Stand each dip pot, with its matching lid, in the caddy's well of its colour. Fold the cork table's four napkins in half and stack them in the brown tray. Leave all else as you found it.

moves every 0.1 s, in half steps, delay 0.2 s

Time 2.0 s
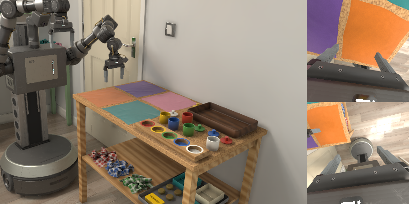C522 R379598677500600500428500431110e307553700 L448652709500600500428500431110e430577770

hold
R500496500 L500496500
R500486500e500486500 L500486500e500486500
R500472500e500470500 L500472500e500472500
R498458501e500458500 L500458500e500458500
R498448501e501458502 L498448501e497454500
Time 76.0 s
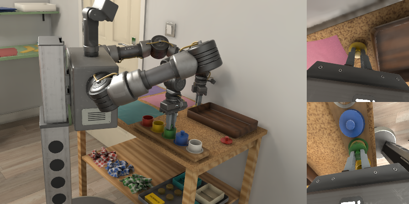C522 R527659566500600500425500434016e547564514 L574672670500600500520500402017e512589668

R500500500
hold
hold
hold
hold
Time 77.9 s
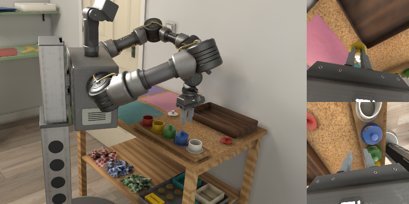C522 R546653567500600500425500433033e545562509 L557650645500600500493500400017e503567673

R565510503 L440500409498528501500e504486471
R565508503 L440500409498528501500
R565506503 L439498408498528501500
R565506503 L440500409500526503500
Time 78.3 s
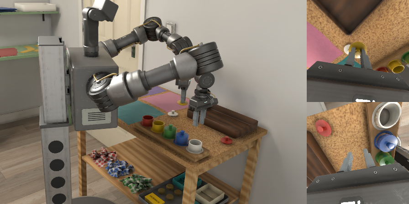C522 R560654568500600500425500433033e547565510 L545650626501600500473500404017e503565670

R566508505 L441500411501528502500
R566508505 L442500408500528500500
R565508503 L443500410498528501500e506490438
R564506504 L441500411498526501500e503490432
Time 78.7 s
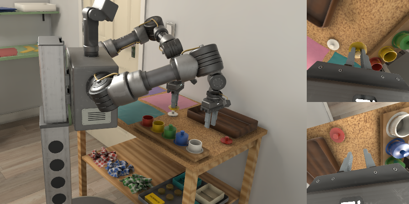C522 R574656568500600500425500433033e548567515 L532650607500600501455501411017e505563660

R561508504 L442500415498526501500e501492432
R555514504 L446502420500524500500
R544526503 L461506441500518500500
R531536503 L475512461498512501500
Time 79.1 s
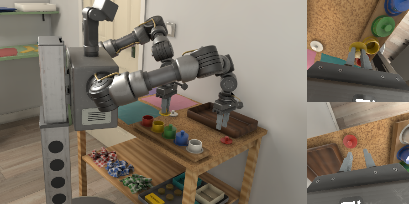C522 R587657569500600500425500433033e550571522 L520650589500600500438500421017e506561646

R517550502 L487518482498506501500
R507554502 L495518494
R500548500 L499516498
R500534500 L500512500
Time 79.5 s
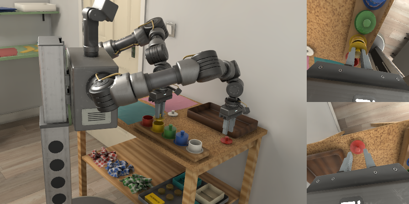C522 R594664569500600500425500433033e551576527 L514653580500600500431500428017e506563638

R500518500
hold
hold
hold
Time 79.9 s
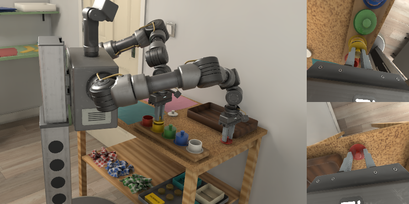C522 R594672569500600500425500433033e553581527 L514655580500600500431500428017e507564638

L500500500
L501502502
L501506502
L503510500
L502514499
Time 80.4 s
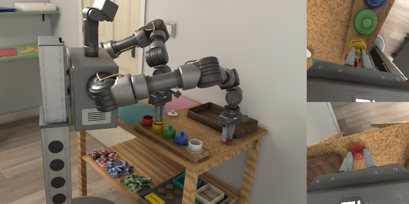C522 R594672569500600500425500433033e553581527 L514656580500600500431500428017e507565638

L500514500
L498512501
L498510501
L500504500
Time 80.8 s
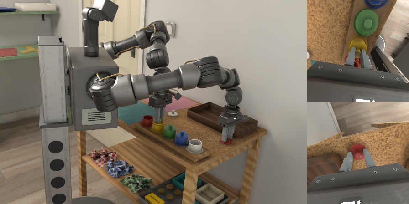C522 R594672569500600500425500433033e553581527 L515658580500600500431500428017e508566637

hold
hold
R500500500500500500497 L500504500500500500517
hold
hold
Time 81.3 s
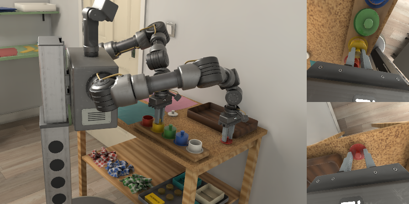C522 R594672569500600500425500433033e553581527 L515659580500600500431500428017e508567637

R500500500500500500497
hold
R500500500500500500497
hold
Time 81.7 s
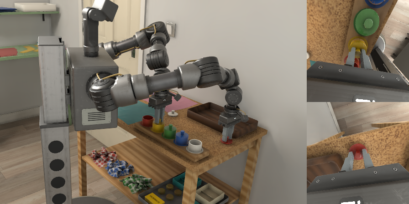C522 R594672569500600500425500433027e553581527 L515659580500600500431500428017e508567637

R500500500500500500497
hold
R500500500500500500497
hold
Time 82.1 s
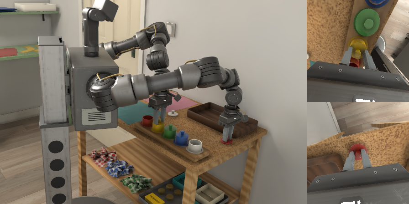C522 R594672569500600500425500433021e553581527 L515659580500600500431500428034e509567637

R500500500500500500497
hold
R500500500500500500497
hold
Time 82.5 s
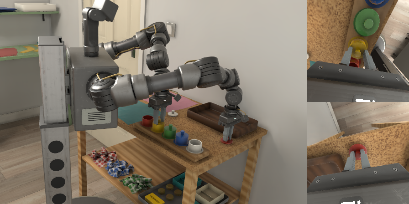C522 R594672569500600500425500433016e553581527 L515659580500600500431500428034e509567637

R500500500500500500497
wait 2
R500484500 L500492500
R500466500 L500482500
R498444501 L498468501
R496428501 L498460501
R487416503 L496454508
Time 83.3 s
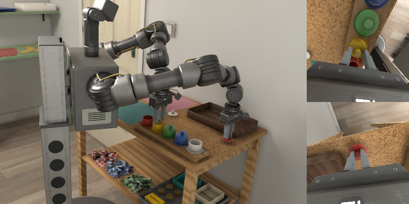C522 R594668569500600500425500433016e552579526 L515657580500600500431500428034e508566638

R472416507 L497452521
R449436514 L492462553500504500500e483466551
R427464519 L488480583502508499500
R413488523 L485492601500512500500
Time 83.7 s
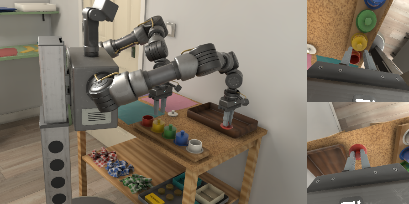C522 R590652570500600501425501433016e549569526 L514648583500600500431500428034e505561641

R408498524 L483496602500512500500
R407500526498500501500e492484494 L485496604500510500500
R404500525 L483496602501510502500
R402498527 L483496602501510502500e463496593
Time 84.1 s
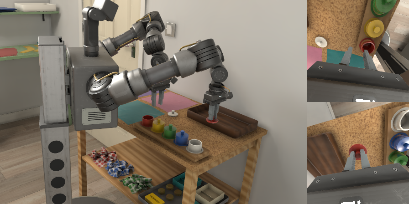C522 R573649575501600500425501433016e547564521 L511646603501600500425500433034e502557659

R402498527 L483498602501510502500e456496591
R404500525 L485498604500510500500
R404500525 L483496602500510500500
R404500525 L483496602503510500500e437492581
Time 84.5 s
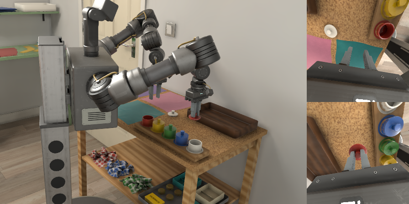C522 R553649580501600500425500433016e546562521 L508645624500600500421500439034e495557679

R404500525 L483496602501510502500e429484572
R404500525 L485496601500510500500e427492571
R404500525 L485496601500510500500
R402500527 L485496604502510499500e423504564
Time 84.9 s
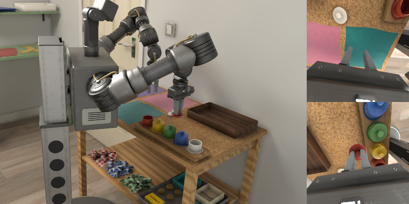C522 R534649586501600500425500433016e544560527 L505645645500600500417500445034e482556697

R405500527 L483496602503510500500e423498554
R405500524 L485496598503510500500e426502549
R413504520 L486496592500510500500e432514546
R433516517 L488496580
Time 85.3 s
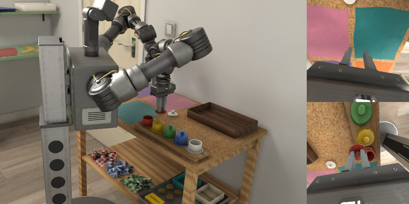C522 R514649591501600500425500433016e541558538 L502644666500600500413500451034e466557711

R458528512 L491498565500504500500e457506523
R481530505 L495498541503502500500e472494507
R494526499 L499498521e484490500
R500514497 Le495492497
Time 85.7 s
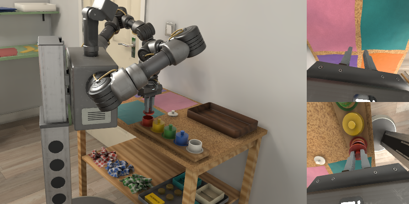C522 R502653595500600499425500433016e538558550 L500644682500600499411500455034e454559719

hold
L498500501
hold
R500500500
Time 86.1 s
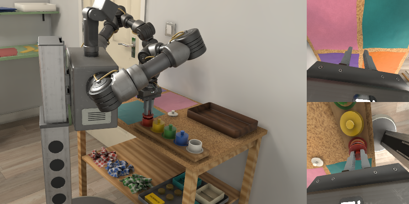C522 R502655594500600500425500434016e538561552 L500643684500600500411500455034e452558719

R502502499
R502508499
R502510499500502500500
R502512499
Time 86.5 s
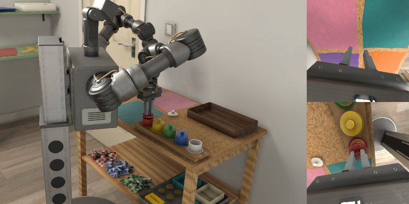C522 R502656594500600500425500433016e538561552 L500643684500600500411500455034e452558719

R502512499
R499514498
R500510500
R500504500
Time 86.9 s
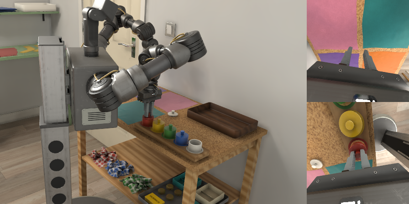C522 R502658594500600500425500434016e539563553 L500643684500600500411500455034e452558719

hold
hold
R500504500500500500517
hold
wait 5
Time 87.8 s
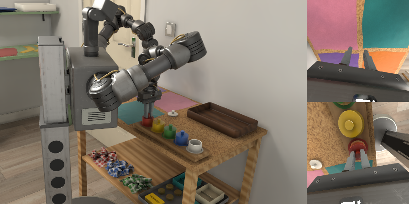C522 R502659594500600500425500434016e539564553 L500643684500600500411500455034e452558719

hold
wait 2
R500484500e495482491
R503468503e490470485
R513458518501498502500e489468483
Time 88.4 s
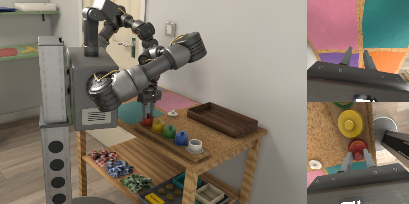C522 R502659594500600500425500434033e540564553 L500643684500600500411500455034e452558719

R525462536e491478492
R543482558
R557502575
R563514585
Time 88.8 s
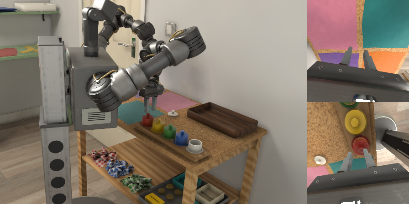C522 R504652598499600500425500433033e537559551 L500643684500600500411500455034e452558719

R564514587
R563514585
R565516584
R566516586
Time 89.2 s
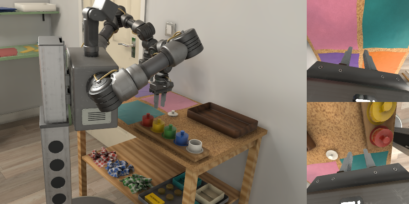C522 R517654614499600500425499433033e536562559 L500643684500600500411500455034e452558719

R562518584
R553526573
R542538556
R524552532
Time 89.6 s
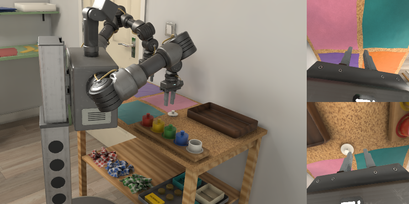C522 R530657631499600500425499433033e531568571 L500643684500600500411500455034e452558719

R512562514
R503558503
R500542500
R498522501
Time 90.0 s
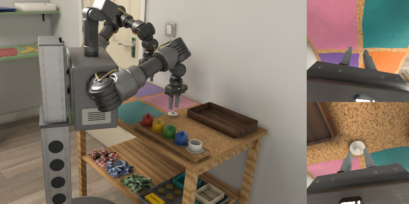C522 R536666639499600500425499433033e528576580 L500643684500600500411500455034e452558719

R497508500502500499500
hold
hold
hold
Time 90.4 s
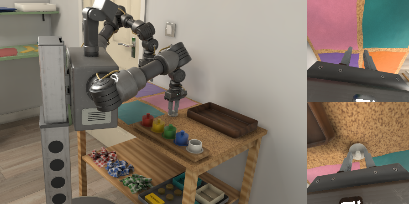C522 R536672639499600500425500433033e529580580 L500643684500600500411500455034e452558719

R500500500500500500497
hold
hold
R500500500500500500497
R500500500500500500497
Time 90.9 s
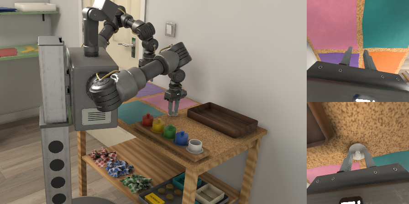C522 R536672639500600501425500433033e529580580 L500643684500600500411500455034e452558719

hold
R500498500500500500497
hold
R502500499500500500497
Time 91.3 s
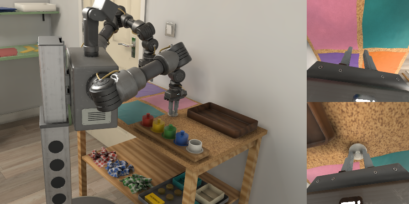C522 R536672639500600501425500433027e529580580 L500643684500600500411500455034e452558719

hold
R500500500500500500497
hold
R499500498500500500497
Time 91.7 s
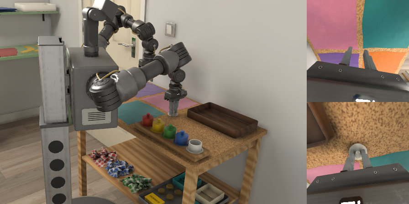C522 R536672639500600500425500433021e529580580 L500643684500600500411500455034e452558719

hold
R500500500500500500497
R500500500
R500500500500500500497
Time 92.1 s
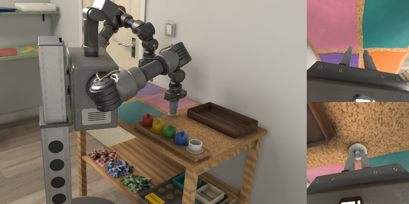C522 R536672639500600501425500433016e529580580 L500643684500600500411500455034e452558719

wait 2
R500484500
R500466500
R500444500
R499430496
R503416485
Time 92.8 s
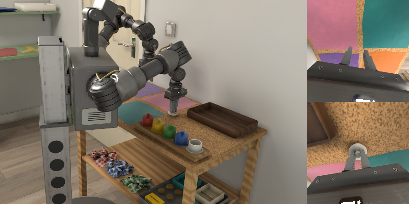C522 R536669639500600501425500433016e529578580 L500643684500600500411500455034e452558719

R506414469
R510438440497502500500
R514466413
R518488399
